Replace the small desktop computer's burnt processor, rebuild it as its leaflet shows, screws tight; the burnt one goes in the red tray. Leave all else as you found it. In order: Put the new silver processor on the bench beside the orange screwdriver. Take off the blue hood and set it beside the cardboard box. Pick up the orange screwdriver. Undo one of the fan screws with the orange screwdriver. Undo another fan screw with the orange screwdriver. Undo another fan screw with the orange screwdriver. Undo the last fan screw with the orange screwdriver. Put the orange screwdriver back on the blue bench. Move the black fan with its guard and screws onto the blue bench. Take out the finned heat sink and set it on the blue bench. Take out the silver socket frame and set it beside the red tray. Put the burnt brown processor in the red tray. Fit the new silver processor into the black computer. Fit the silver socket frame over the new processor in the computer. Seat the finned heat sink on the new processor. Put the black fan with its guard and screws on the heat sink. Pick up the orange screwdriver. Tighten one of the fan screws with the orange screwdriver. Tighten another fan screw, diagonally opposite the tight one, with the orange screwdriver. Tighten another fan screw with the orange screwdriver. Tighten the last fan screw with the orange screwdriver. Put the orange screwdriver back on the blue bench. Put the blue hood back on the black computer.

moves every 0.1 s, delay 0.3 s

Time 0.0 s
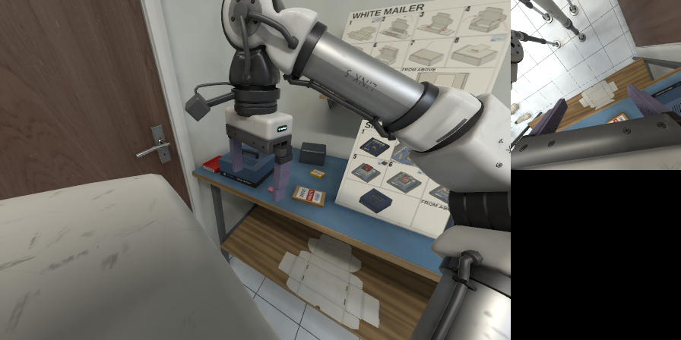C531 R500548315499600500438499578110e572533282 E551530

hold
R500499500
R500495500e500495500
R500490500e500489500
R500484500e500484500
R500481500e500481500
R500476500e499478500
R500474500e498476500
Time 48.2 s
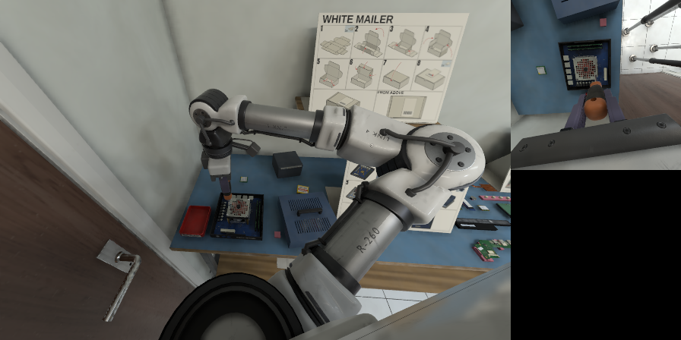C545 R479599329500600500510500401031e561544294 E484545

R500500500
hold
hold
hold
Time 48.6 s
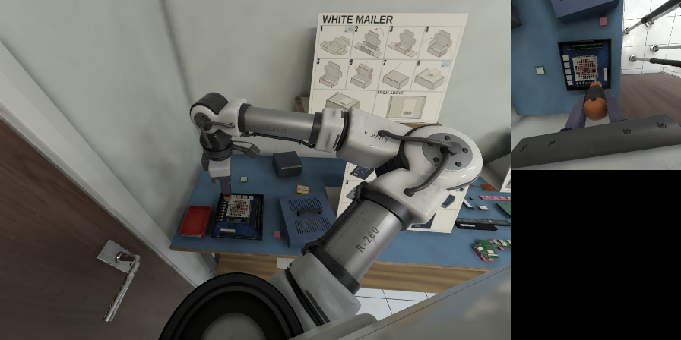C545 R479601329500600500510500401031e561545295 E484545

hold
hold
R500494500
R499490500
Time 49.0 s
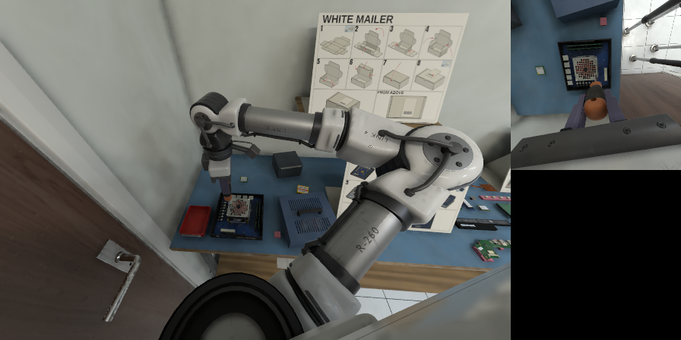C545 R479601329500600500511500401031e561544294 E484545

R496491499
R492495499
R492499499
R494502499
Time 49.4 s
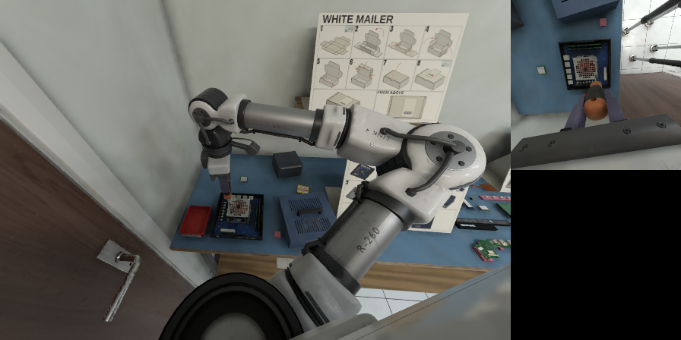C545 R478598329500600500510500401031e561544294 E484545

R497503499
R499501500
hold
hold
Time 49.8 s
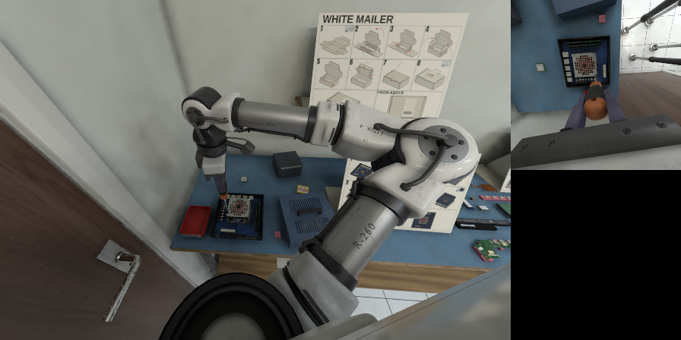C545 R476598328500600500511500401031e559542296 E484545

hold
R500501501
R499501501
R499502501
R500503500
R500504500
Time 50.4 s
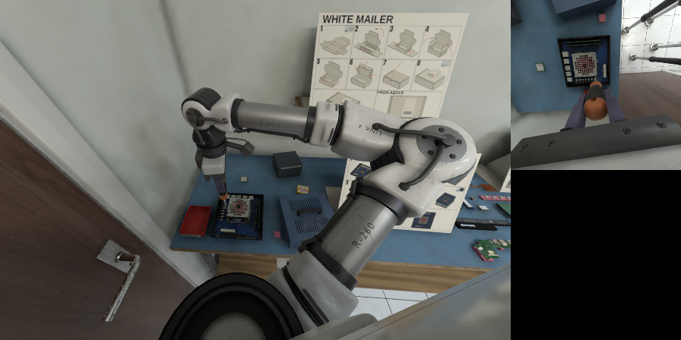C545 R475599329500600500511500401031e559542296 E484545

R500504500
hold
hold
R500500500500499500500
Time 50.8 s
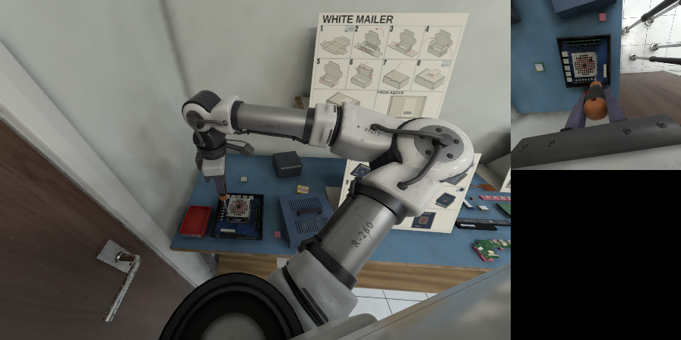C545 R475600329500600500510500401031e559543296 E484545

hold
hold
R500501501500476500500
R500502501500451500500e502526513
R499502502499440500500
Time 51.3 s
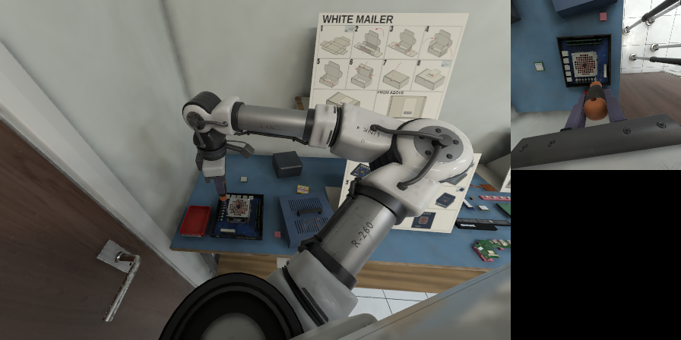C545 R475600329500600500511500401031e559543296 E484545

R499502502499439500500
R499502501500438500500e499521510
R498502500500438500500e499512506
R498502500500438500500e499505503
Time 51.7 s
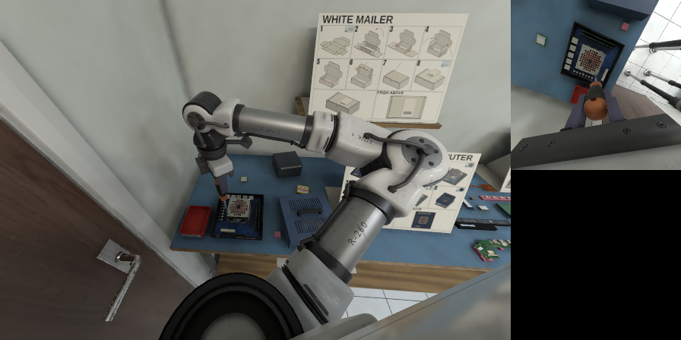C545 R475600329500600500561500421031e559551301 E484545

R498502501499438500500e499504503
R498501500499439500500e500499500
R498501499500439500500e500502501
R499501499500439500500e501501500
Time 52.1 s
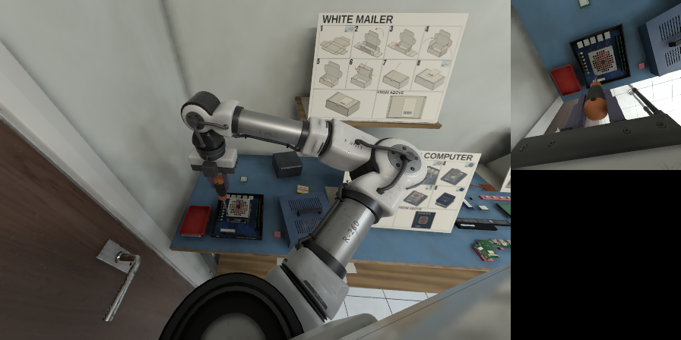C545 R474601329500600500600500498031e559556304 E484545

R499501499499443500500e501503501
R499501500499463501500
R499501500500485500500
hold
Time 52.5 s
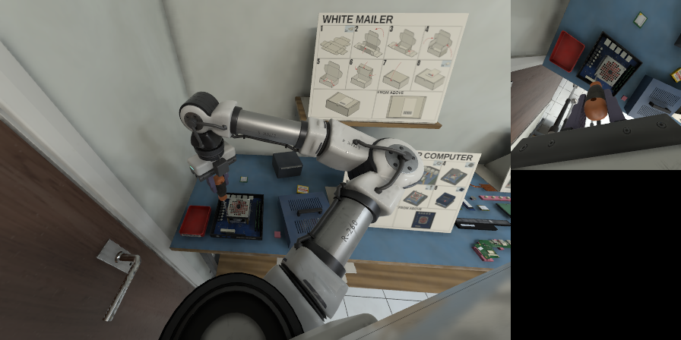C545 R474601329501600500565499576031e558557304 E484545

hold
R501501499500478501500e502497496
R501501499499455501500e502501498
R501501499499444500500e502499498
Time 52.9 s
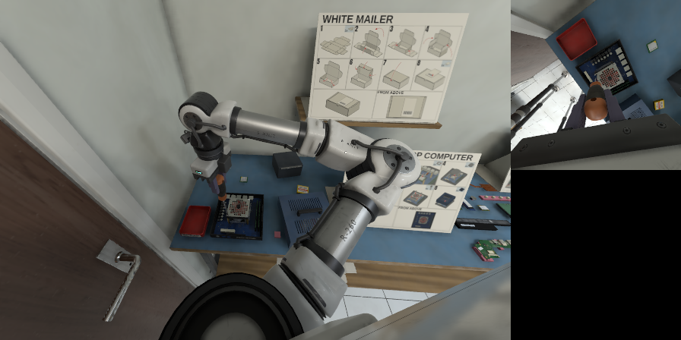C545 R474601329501600500536500593031e558557305 E484545

R500501499499443500500e500503501
R501501499500443500500e501499498
R501501499500443500500e500500499
R501501499499443500500e501498498
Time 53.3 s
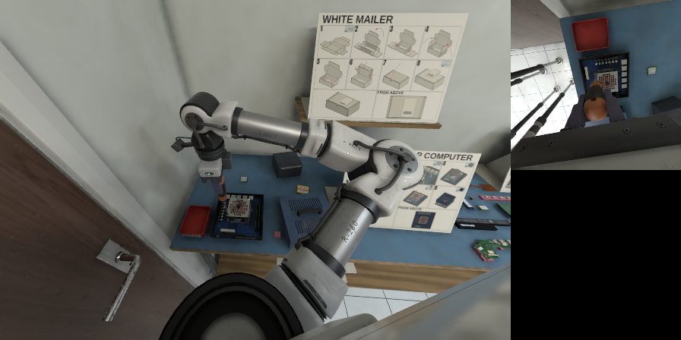C545 R474601329500600500486500599031e559557304 E484545

R501501499499442500500e500501500
R501501500499442500500e501500499
R501501500500443500500e501503500
R501501500500443500500e501501499
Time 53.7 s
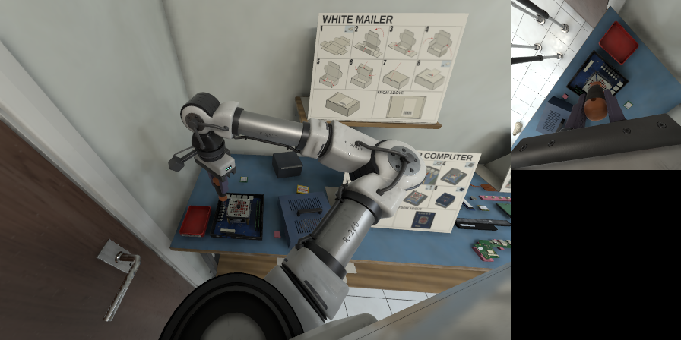C545 R474600328500600500418500557031e559557304 E484545

R501502500500443500500e501497497
R501502501499443500500e501500499
R501501501499447500500
R500501501500466500500
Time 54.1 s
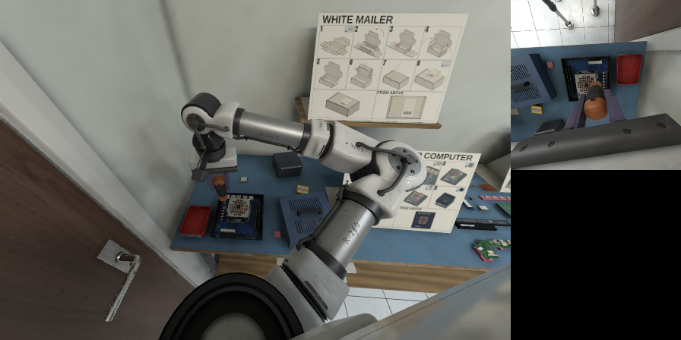C545 R475601328500600500402500478031e560557303 E484545

R500502500500486500500
hold
hold
R500498500
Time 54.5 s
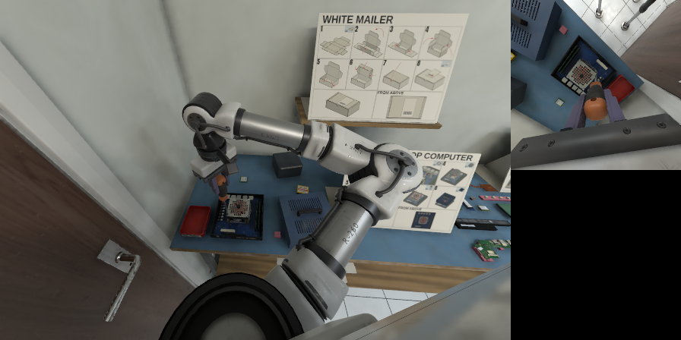C545 R475601328500600500439500421031e560560304 E484545

R500495500500505500500
R500494500500525500500
R499497499500546500500e500475490
R499499499500557500500
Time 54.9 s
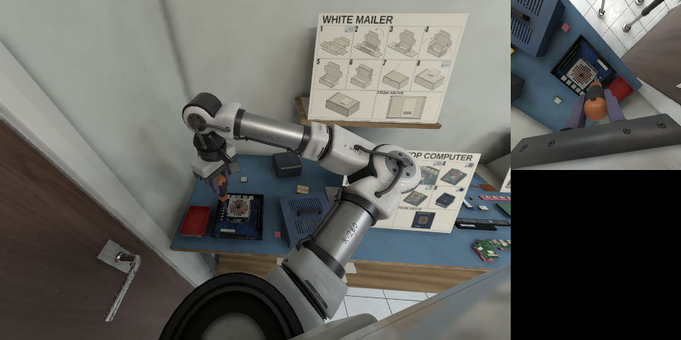C545 R475600328500600500442500419031e560560304 E484545

R499500500501560500500
R498499500501560501500e499483492
R498500500501560501500e499493497
R499500500500560501500e499500500
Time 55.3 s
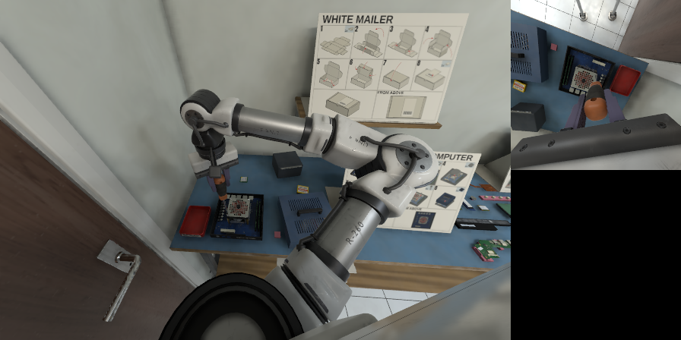C545 R475599328500600500408500461031e559551301 E484545

R499500501500560500500e499500501
R499499501501560500500e499500501
R499499501501560500500e499502502
R500500501501560500500e500502501
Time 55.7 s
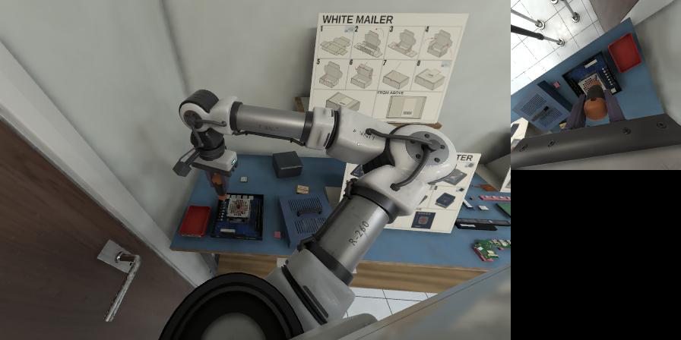C545 R474599328500600500411500546031e559547299 E484545

R500500501500560500500e500498500
R500500501500560500500e500500501
R500500501501560501500e500501500
R500500502501559500500e501502500
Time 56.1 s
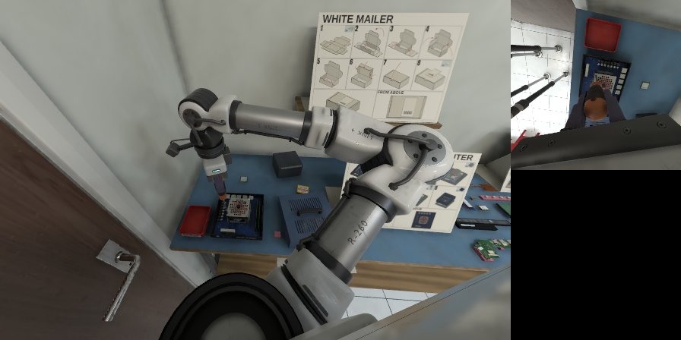C545 R474599328500600500477500597031e559547299 E484545

R501499502501560500500e500501500
R501499501501560500500e500497498
R501500500501560500500e502500499
R501500500500560500500e501497498
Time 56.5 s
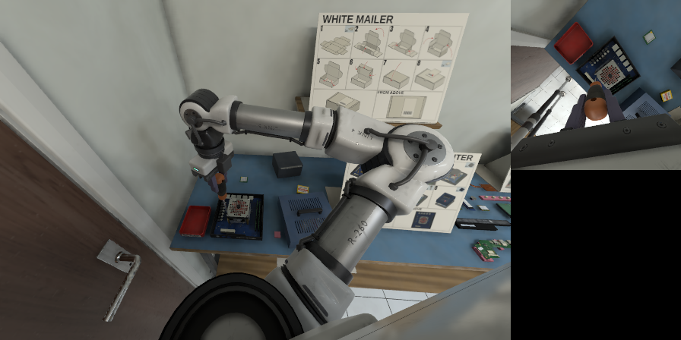C545 R474599329500600500559500581031e559547299 E484545

R501500500500560500500e501499499
R502500500500560500500e502505501
R501500499501556500500e502501499
R501504500500536500500
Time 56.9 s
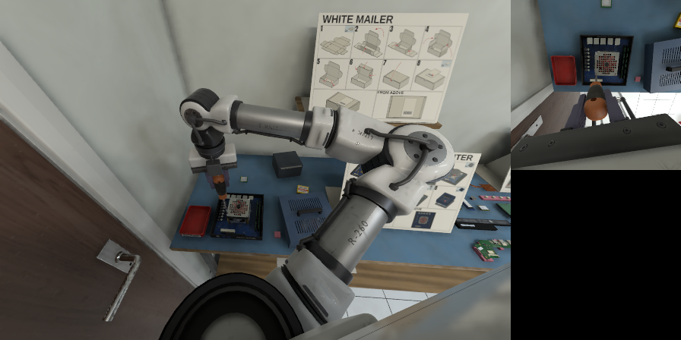C545 R474599329500600500600500507031e559546299 E484545

R500506500500510500500
R499505500500478500500
R499502500500454500500
R499502500499442500500e501521510
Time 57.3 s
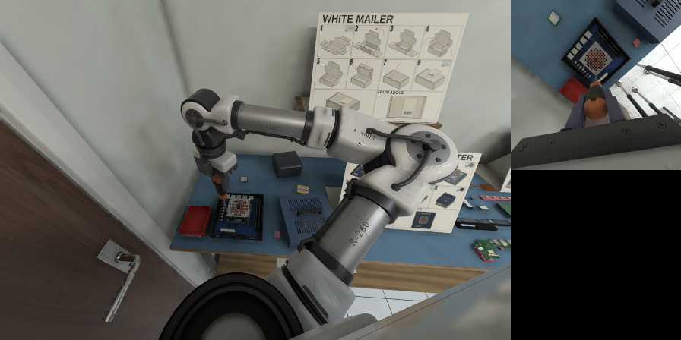C545 R475599329500600500579500439031e559546298 E484545

R499502500499440500500
R499502500499439500500e500515507
R499502500499439500500e500509504
R499502499499439500500e500504502
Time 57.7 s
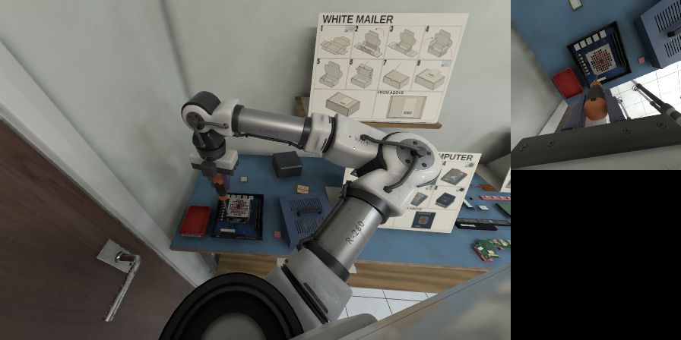C545 R475600329500600500599500486031e559552302 E484545

R499502499499439500500e500502501
R499502499499439500500e500498499
R499502499499439500500e500503501
R500502499500439500500e500501500
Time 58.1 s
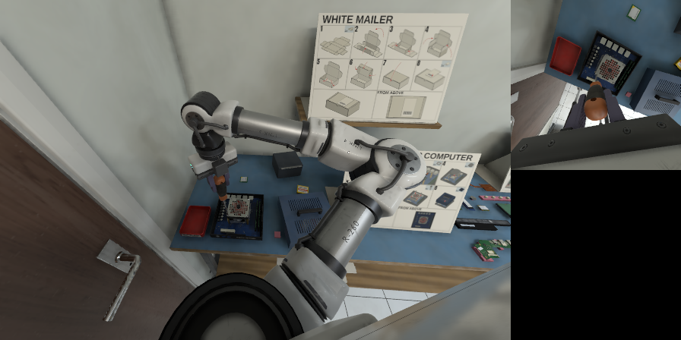C545 R474601329500600500575500566031e559557304 E484545

R500502498500439500500e500504501
R500502499499439500500e502498498
R500502499499439500500
R501502499499439500500e501501499
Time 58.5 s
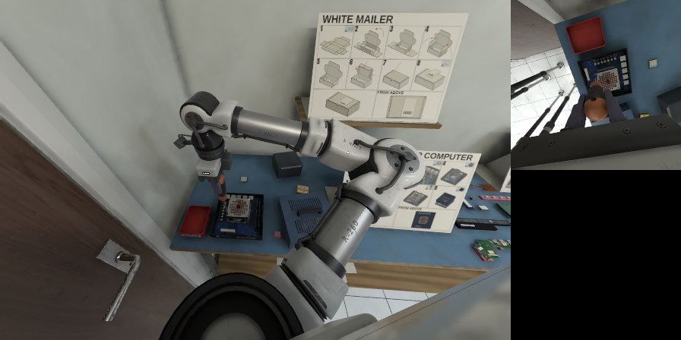C545 R474600329500600500498500600031e559556304 E484545

R501502499500439500500e501500498
R501502499500439500500e502498497
R501502500500439500500e501498498
R501502501499439500500e501501499
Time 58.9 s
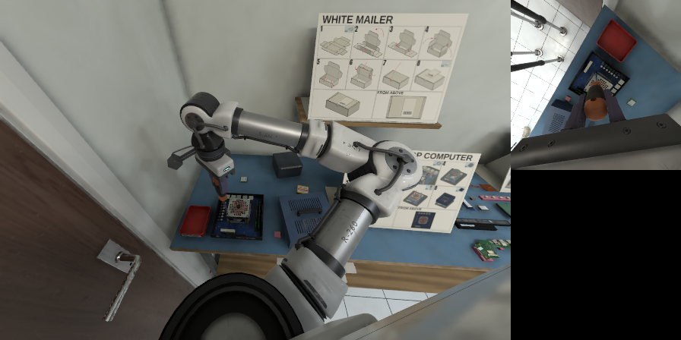C545 R474600328500600500423500563031e559557304 E484545

R501502501499439500500e501499498
R501502501500439500500e501506501
R501502500500443500500
R501502500500463500500
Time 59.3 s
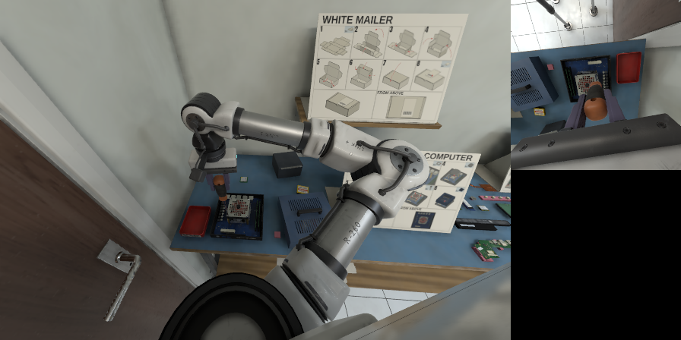C545 R475600328500600500402500482031e560557303 E484545

R500502501500485500500
R500502500
hold
R500501500
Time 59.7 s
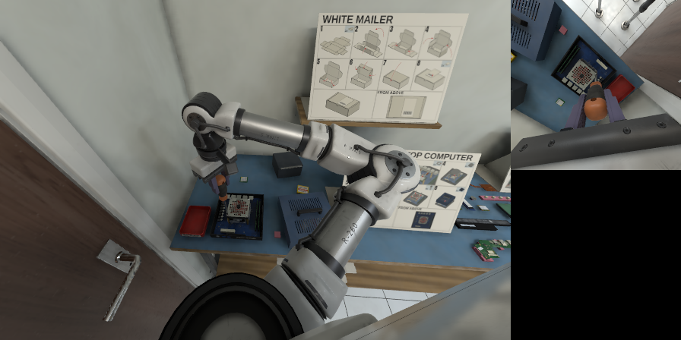C545 R475600328500600500439500421031e560560305 E484545

R500498500
R500495500500504500500
R500495499500524500500e500484494
R499497499500545500500e501474489
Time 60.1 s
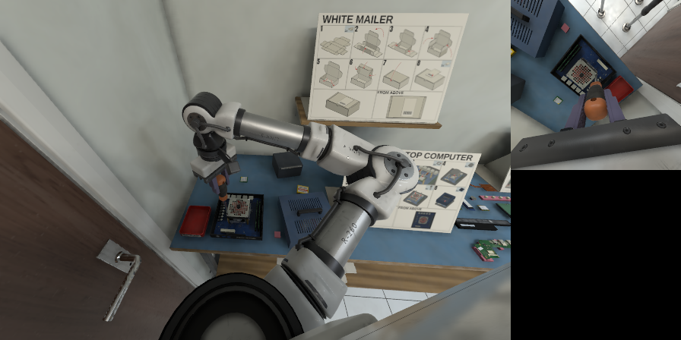C545 R475600328500600500441500419031e560561305 E484545

R499499499501557500500
R499499500501560500500
R499500500500560501500e499479490
R499500500500560501500e499490495
